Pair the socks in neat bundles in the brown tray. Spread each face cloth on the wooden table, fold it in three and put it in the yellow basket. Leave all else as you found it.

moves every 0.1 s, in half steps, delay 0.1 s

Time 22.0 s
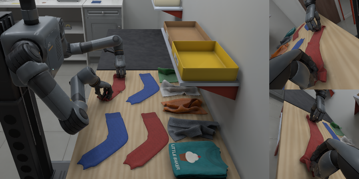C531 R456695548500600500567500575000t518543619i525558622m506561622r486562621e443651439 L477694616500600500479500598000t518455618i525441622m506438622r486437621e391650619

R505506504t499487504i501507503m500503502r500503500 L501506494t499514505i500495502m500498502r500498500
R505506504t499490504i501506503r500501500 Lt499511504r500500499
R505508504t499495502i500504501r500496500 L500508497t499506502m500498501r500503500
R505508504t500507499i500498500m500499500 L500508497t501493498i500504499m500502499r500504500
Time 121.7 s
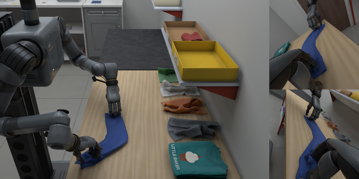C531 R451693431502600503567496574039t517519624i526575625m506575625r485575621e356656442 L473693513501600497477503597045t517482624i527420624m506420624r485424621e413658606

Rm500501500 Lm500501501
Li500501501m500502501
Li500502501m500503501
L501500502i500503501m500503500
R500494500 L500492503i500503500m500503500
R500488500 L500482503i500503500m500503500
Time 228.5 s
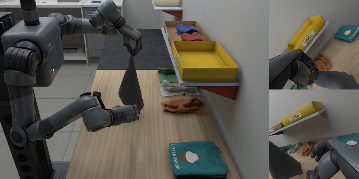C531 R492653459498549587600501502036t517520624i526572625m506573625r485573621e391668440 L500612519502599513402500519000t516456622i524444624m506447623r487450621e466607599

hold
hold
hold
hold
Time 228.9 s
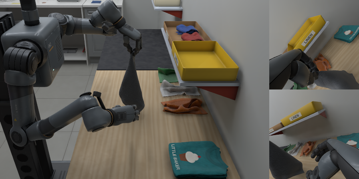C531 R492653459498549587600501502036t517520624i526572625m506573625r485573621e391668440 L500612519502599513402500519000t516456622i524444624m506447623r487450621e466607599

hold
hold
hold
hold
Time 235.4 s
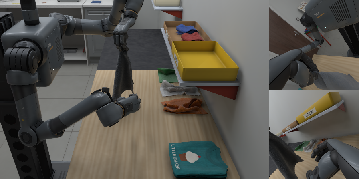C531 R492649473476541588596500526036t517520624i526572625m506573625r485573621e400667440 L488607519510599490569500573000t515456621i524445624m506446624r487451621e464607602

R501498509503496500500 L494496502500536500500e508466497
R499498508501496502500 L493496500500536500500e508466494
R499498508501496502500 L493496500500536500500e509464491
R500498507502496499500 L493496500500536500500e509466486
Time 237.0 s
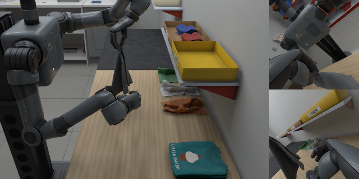C531 R492648477469538587594500533036t517520624i526572625m506573625r485573621e403667440 L485605520504599486597500525000t514456621i524446624m506446624r487451621e468592597

R501510512504500502500
R500518524510500503500i500499500r500498500e490506507
R500524537512500503500t500507499i500496499m500498499e484506509 Le500494503
R499528543512500503500t500503500i500499500m500498500e479504505
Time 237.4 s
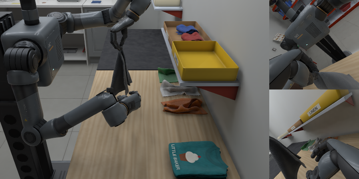C531 R492650480469534589594500533035t517520624i526572625m506572625r485572621e402667441 L485605520503599486597500524000t514456621i524446624m506446624r487451621e468592597

R497528544512500503500t500508498i500496499m500497499e478502501
R496528542512500503500t500499500i500501500m500500501r500499500e481502504
R496524542511500505500t500501500i500499500m500499500r500498500e483500500
R497518540508500504500t501512497i499493499m500496499r500498500e486498495
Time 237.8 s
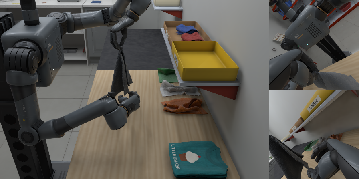C531 R491657491468524592594500533029t517525623i526570624m506571625r485570621e397668442 L485605520503599486597500524000t514456621i524446624m506446624r487451621e468591598

R495514538507502503500t500498501i500501501m500499500r500499500e488500501
R494510536506502501500t500501500i500499500m500499500r500499500
R491508539503500500500t499494502i500502501
R489506540503500500500e490500497
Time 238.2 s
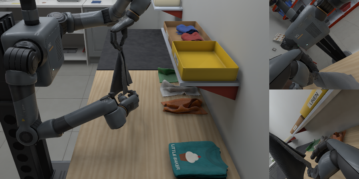C531 R490659499468520593594500533024t517528623i525568625m506569624r485569621e395668443 L485605520503599486597500524000t514456621i524446624m506446624r487451621e468592598

R487506537504500502500e488496484
R488506531t500501500i500499500r500498500 L499500498
R489502523t500501500m500498500r500496500
R493500517t500504500i500496500m500497500
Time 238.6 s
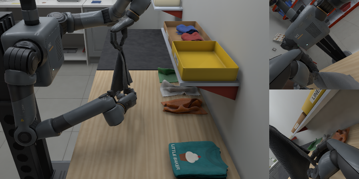C531 R488660506468518593594500533025t517527624i525567625m506568624r486567621e393668442 L485605519503599486597500524000t514456621i524446624m506446624r487451621e468592597

Rt500506499i500496499m500499500r500495500
R502500503t500501500i500498500r500499500
R504500502t500503500i500497500m500495500r500498500 L500500500
R504500502t500503500i500496500m500495500r500496500
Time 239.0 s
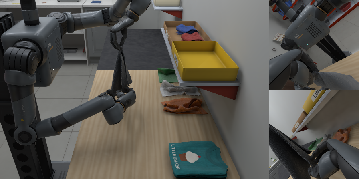C531 R488660507468518593594500533019t517530623i525564625m506567624r486563621e392668442 L485605520503599486597500524000t514456621i524446624m506446624r487451621e468592597

R506500501t500504500i500495500
R506500501t500504500i500495500m500495500r500495500
R504498502t500504500i500496500
R503500500t500504500m500495500
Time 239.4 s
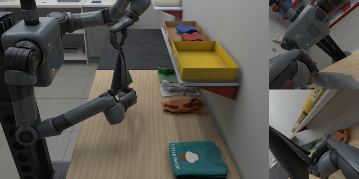C531 R489660507468518593594500533009t517534623i525559625m506560625r486558621e394668442 L485605520503599486597500524000t514456621i524446624m506446624r487451621e468592598

Rt501511497i499493498m500497499r500495500
R500500500t503524490i499485494m500493497r500494500
Rt504528487i499483493m500492496
Rt504526486i499483492m500493496
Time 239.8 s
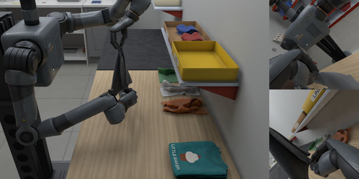C531 R489660507468518593594500533000t517545621i524553624m506554623r487553621e394668443 L485605520503599486597500524000t514456621i524446624m506446624r487451621e468592598

Rt505526485i498481491m500494497r500498500
Rm500493497
hold
Rt506525486i498480491r500499500
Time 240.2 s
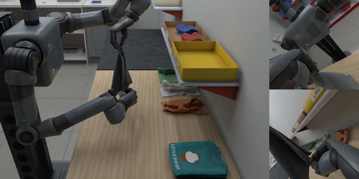C531 R489660508468518593594500533000t516548620i524553624m506553623r487551621e394668443 L485605520503599486597500524000t514456621i524446624m506446624r487451621e468592598

hold
Ri498480490m500492497r500499500
Rt506526485i498479489r500499500
hold
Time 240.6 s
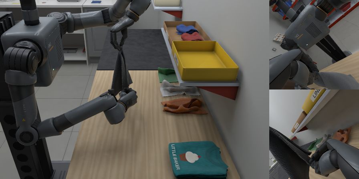C531 R489660508468518593594500533000t515548620i524552624m506553623r487550621e394668443 L485605520503599486597500524000t514456621i524446624m506446624r487451621e468592598

Rm500492496r500499500
hold
hold
hold
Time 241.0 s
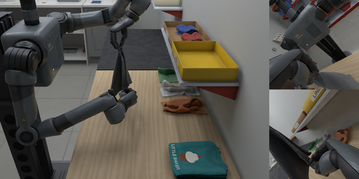C531 R489660508468518593594500533000t515548620i524552624m506553623r487549621e394668443 L485605520503599486597500524000t514456621i524446624m506446624r487451621e468592598

hold
hold
hold
R500500497
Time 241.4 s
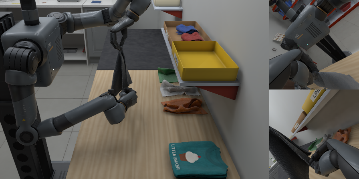C531 R489660508468518593594500533000t515548620i524552624m506553623r487549621e394668443 L485605520503599486597500524000t514456621i524446624m506446624r487451621e468592598

R500500493500502500500t506525486i498480490
R502500489t505517491i499486493m500495497r500502500
R502500486500504500500t503502500i500496498m500500499r499506500
R504498485500504500500t502486503i501509500m500508501r499512500
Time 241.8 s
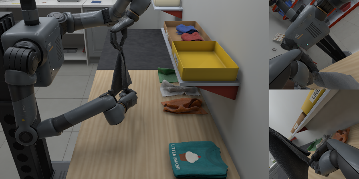C531 R489660505469518594595500531000t516547621i524553624m506553623r487551621e393668442 L485605520503599486597500524000t514456621i524446624m506446624r487451621e468592598

R504498485500504500500t501489503i500504500m500504501r499507500
R502500486500504500500t500486502i501509500m500508501r499509500
R501500484500504500500t500494501i500503501m500503501r500503500
R503500483500504500500t500491500i501508500m500508500r499508500
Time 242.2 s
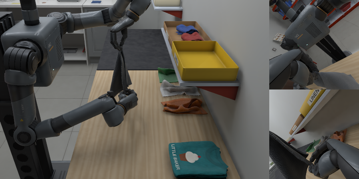C531 R490660502472518594596500528012t517533623i525561624m506561624r486561621e392668441 L485605520503599486597500524000t514456621i524446624m506446624r487451621e468592598

R503500483500504500500t500497500i500502500m500503500r500503500
R502500486t500493500i501507500m500507500r499507500
R502500486500504500500t500498500i500502500m500502500r500502500
R503500488t500493500i501507500m500507500r499506500
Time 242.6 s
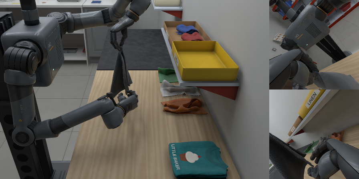C531 R491660499475518595597500526024t517527623i525567625m506567624r486567621e391667441 L485605520503599486597500524000t514456621i524446624m506446624r487451621e468592598

R501498492
Rm500504500
hold
R500500500
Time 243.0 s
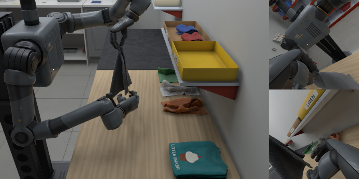C531 R491660498475518595597500525033t517522623i526572624m506572624r485571621e391667440 L485605520503599486597500524000t514456621i524446624m506446624r487451621e468592598

hold
hold
hold
hold
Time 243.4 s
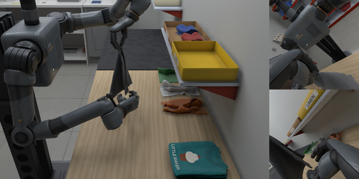C531 R491660498475518595597500525033t517522623i526572624m506572624r485571621e391667440 L485605520503599486597500524000t514456621i524446624m506446624r487451621e468592598

hold
hold
hold
hold
hold
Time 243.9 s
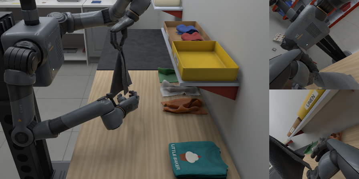C531 R491660498475518595597500525033t517522623i526572624m506572624r485571621e391667440 L485605520503599486597500524000t514456621i524446624m506446624r487451621e468592598

hold
hold
hold
hold
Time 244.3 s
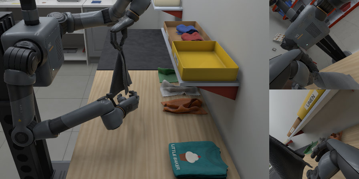C531 R491660498475518595597500525033t517522623i526572624m506572624r485571621e391667440 L485605520503599486597500524000t514456621i524446624m506446624r487451621e468592598

hold
hold
hold
hold
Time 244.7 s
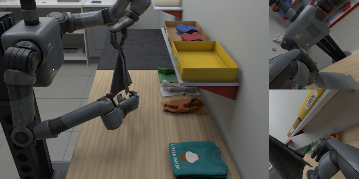C531 R491660498475518595597500525033t517522623i526572624m506572624r485571621e391667440 L485605520503599486597500524000t514456621i524446624m506446624r487451621e468592598

hold
hold
hold
hold
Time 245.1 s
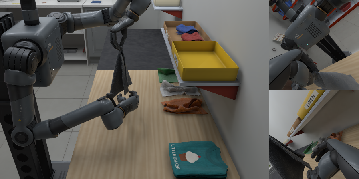C531 R491660498475518595597500525033t517522623i526572624m506572624r485571621e391667440 L485605520503599486597500524000t514456621i524446624m506446624r487451621e468592598

hold
hold
hold
hold
hold
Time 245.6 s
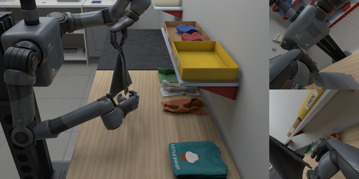C531 R491660498475518595597500525033t517522623i526572624m506572624r485571621e391667440 L485605520503599486597500524000t514456621i524446624m506446624r487451621e468592598

hold
hold
hold
hold
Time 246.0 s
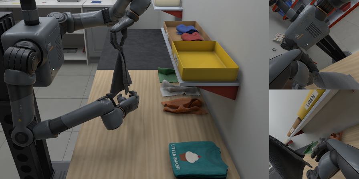C531 R491660498475518595597500525033t517522623i526572624m506572624r485571621e391667440 L485605520503599486597500524000t514456621i524446624m506446624r487451621e468592598

hold
hold
R498500504500506500500
R495502506502512499500
R494502512502518499500
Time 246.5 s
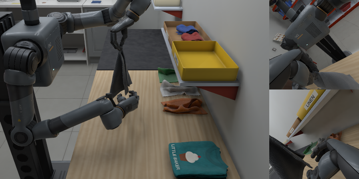C531 R491660498479517596598500521033t517522623i526572624m506572624r485571621e389667442 L485605520503599486597500524000t514456621i524446624m506446624r487451621e468592598

R493500515500522500500t500502500i500498500m500498500r500499500e459498512
R493500517500520500500t501506500i500497500m500499500e462494503
R496502518500518500500t500501500i500499500m500499500e468494501
R497500520501514502500t501506499i500497500m500498500e477496502
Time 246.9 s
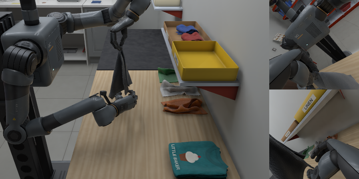C531 R490660501492517598600500508029t517525623i526570624m506571624r485571621e382667443 L485605520503599486597500524000t514456621i524446624m506446624r487451621e468592598

R496500522500510500500t500498500i500501500m500499500e484498502
R498500528500508500500e490498507
R500500530500506500500i500501500e495498504
R500498530500506500500e499498498
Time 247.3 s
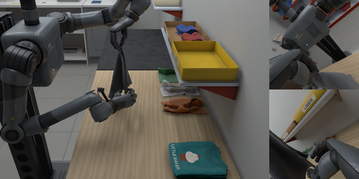C531 R490660507499517598600500501029t517525623i526570624m506569624r485571621e379666444 L485605520503599486597500524000t514456621i524446624m506446624r487451621e468592598

R500500527t500502500i500498500m500498500r500497500e500500497
R499500518t500504500m500499500e501502502
R500500510t501515496i499492498m500496499e500502503
Rt500501500i500499500m500499500r500498500
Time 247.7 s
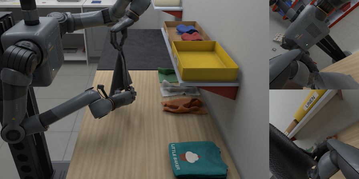C531 R490660512501517598600500499022t517529623i525567624m506568624r486568621e379666444 L485605520503599486597500524000t514456621i524446624m506446624r487451621e468592598

Rt501511497i500494498m500496499r500495500
Rt499494502i500502501m500499501r500497500
Rt500499500i500500501r500496500
Rt501510497i500494499m500497499r500497500
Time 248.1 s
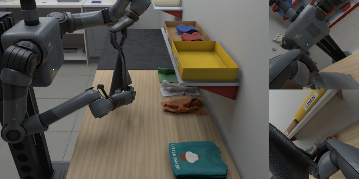C531 R490660512501517598600500498018t517531622i525565624m506566625r486564621e379666444 L485605520503599486597500524000t514456621i524446624m506446624r487451621e468592598

Rt500497501i500501500m500499500r500501500
Rt500506499i500496499m500497499r500498500
Rt499493503i500502502m500500501r500499500
Rt500503500i500498500m500499500r500497500
